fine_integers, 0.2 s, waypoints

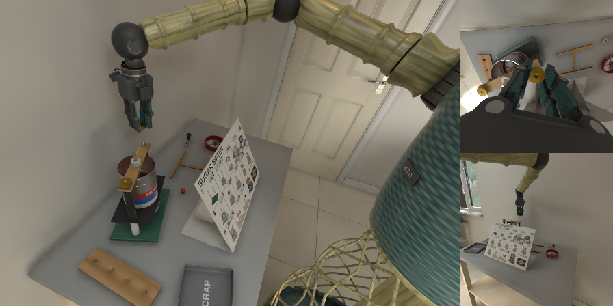R 867 -125 326, 0 1 -100, -44 -90 -1, 25. Base. Camera 488 408 720, 12 -78 -61, -96 -26 14
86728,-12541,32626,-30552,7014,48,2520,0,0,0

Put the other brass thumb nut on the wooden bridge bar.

86109,-12124,32810,-31277,834,-28,1572,2,4,2
